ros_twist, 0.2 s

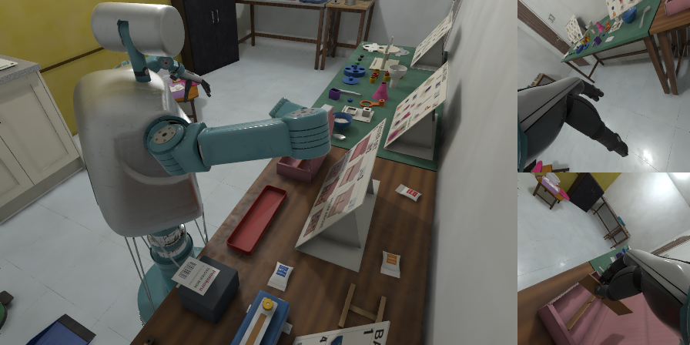R 506 -78 161, 22 6 -97, 60 78 19, 0, tips 15 41 124, 21 55 125, 4 55 125. L 348 448 138, 0 0 -100, -100 0 0, 96, tips 15 12 123, 21 -106 124, 4 -106 125. Base. Camera -34 -829 772, 37 67 -65, 87 -50 -2

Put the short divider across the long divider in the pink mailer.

right_twist: {linear: {x: 0.179, y: 0.067, z: -0.051}, angular: {x: -0.01, y: 0.38, z: -0.87}}
right_gripper: {position: 0.000}
right_thumb: {thumb_x: -0.005, thumb_y: -0.001, thumb_z: 0.001}
right_index: {index_x: 0.000, index_y: 0.000, index_z: 0.000}
right_middle: {middle_x: 0.000, middle_y: 0.000, middle_z: 0.000}
left_twist: {linear: {x: 0.000, y: 0.000, z: 0.000}, angular: {x: 0.00, y: 0.00, z: 0.00}}
left_gripper: {position: 0.096}
left_thumb: {thumb_x: 0.000, thumb_y: 0.000, thumb_z: 0.000}
left_index: {index_x: 0.000, index_y: 0.000, index_z: 0.000}
left_middle: {middle_x: 0.000, middle_y: 0.000, middle_z: 0.000}
cmd_vel: {linear: {x: 0.000, y: 0.000}, angular: {z: 0.00}}
